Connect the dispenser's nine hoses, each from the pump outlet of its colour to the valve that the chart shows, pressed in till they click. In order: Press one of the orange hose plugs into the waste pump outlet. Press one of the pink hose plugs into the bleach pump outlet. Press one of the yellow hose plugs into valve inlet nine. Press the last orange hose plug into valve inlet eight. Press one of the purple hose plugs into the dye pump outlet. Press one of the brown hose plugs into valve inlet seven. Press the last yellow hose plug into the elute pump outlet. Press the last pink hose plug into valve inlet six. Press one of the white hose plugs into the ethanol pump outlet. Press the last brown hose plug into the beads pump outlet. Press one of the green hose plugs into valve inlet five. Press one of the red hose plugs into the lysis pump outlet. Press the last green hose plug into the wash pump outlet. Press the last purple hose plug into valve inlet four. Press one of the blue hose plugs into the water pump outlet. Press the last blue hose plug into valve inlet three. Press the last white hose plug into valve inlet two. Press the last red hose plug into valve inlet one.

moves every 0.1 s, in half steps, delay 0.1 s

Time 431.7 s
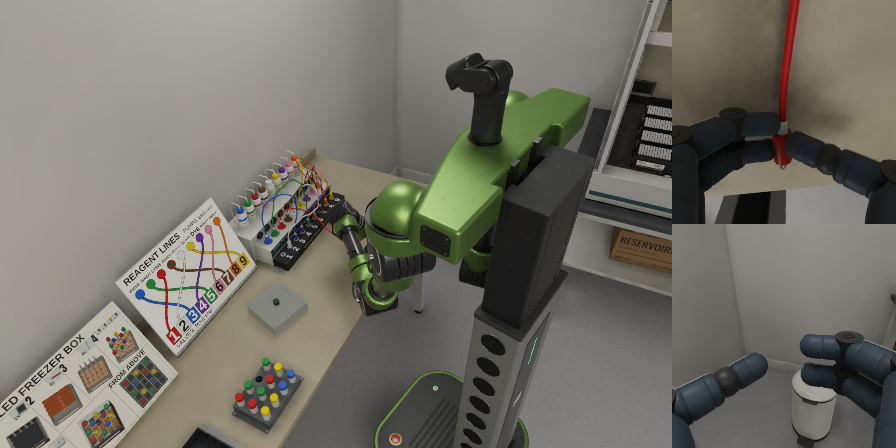C542 R614797642515507599599492485022t500480630i512519631m488519631e584783507 L500824569508599490572501569003t500509625i512489630m488488632e507774480

L499476497t500485489i500516490m500519487
hold
hold
Lt500484488i500517489m500520486
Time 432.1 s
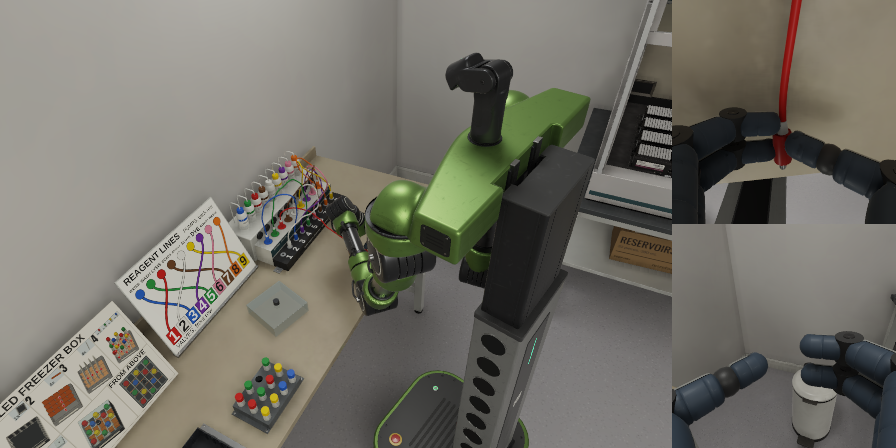C542 R614797642515507599599492485022t500480630i512519631m488519631e584783507 L500820569508599490572501569003t500509625i512489630m488488632e507774480

L501498498
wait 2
L501490498
L499478497
L498458499502502501500
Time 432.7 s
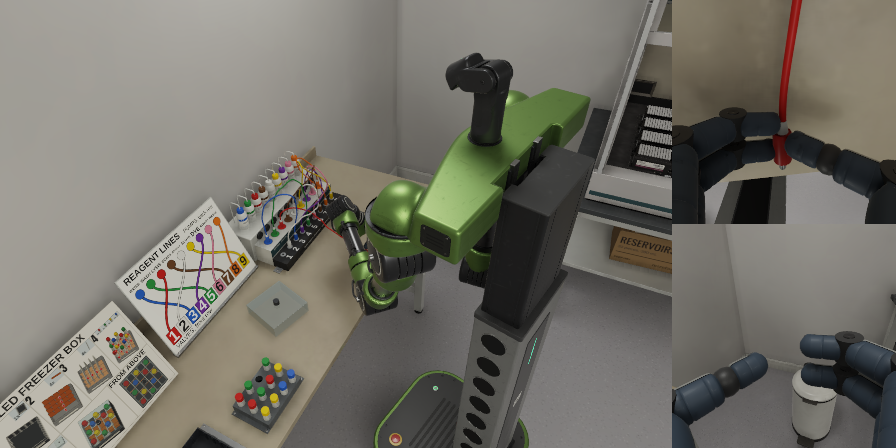C542 R614797642515507599599492485022t500480630i512519631m488519631e584783507 L500819570508599490572501569003t500509625i512489630m488488632e507774480

L496444500506502501500
L489436498515504502500
L480438498527506505500
L469450497542512507500
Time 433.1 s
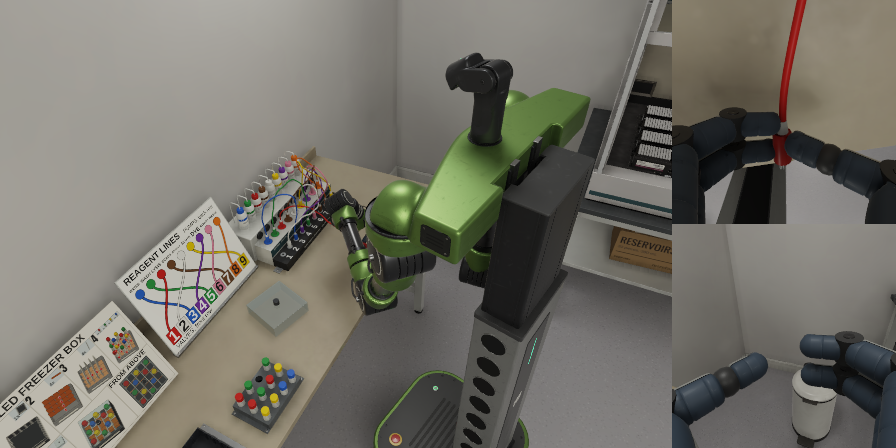C542 R614797642515507599599492485022t500480630i512519631m488519631e584783507 L499811570507600494573499568003t500509625i512489630m488488632e507774480

L459462498558514512500
L445476497570514519500
L435482496579512524500
L424482491581510533500
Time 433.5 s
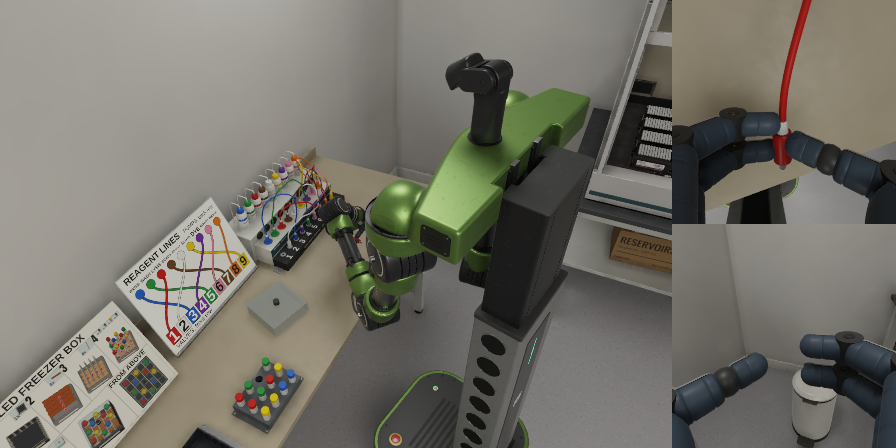C542 R614797642515507599599492485022t500480630i512519631m488519631e584783507 L492805571501597526579483560003t500509625i512489630m488488632e508778471

L416480489582504538500
L408476482580498546500
L403472474577490551500
L396468463570482559500
